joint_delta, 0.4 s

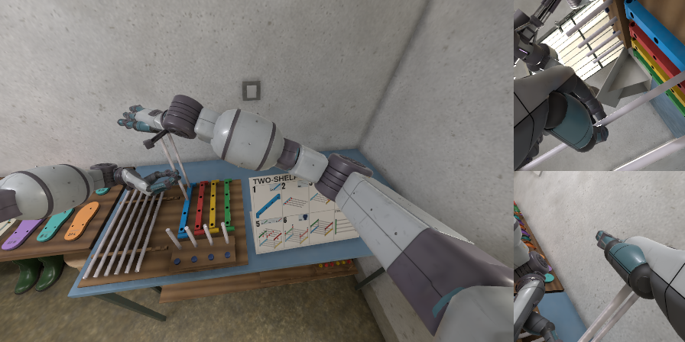R joints 84 12 -66 99 32 -55 37, 732 282 343, 33 34 -88, 61 63 47, 33, tips 72 128 92, 37 174 124, 7 189 126. L joints 92 54 -105 69 3 86 -30, 712 257 192, 44 -90 1, 90 44 1, 7, tips 22 -46 152, 30 -73 154, 5 -73 154. Torso joints 514. Base. Head -7 43. Camera 173 -10 690, 72 -9 -69, -12 -99 0

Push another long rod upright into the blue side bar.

R478502494497480516499501t500500500i500503495m500500500 L494496501493499502496493t501494498i500504498m501503498 B500500500
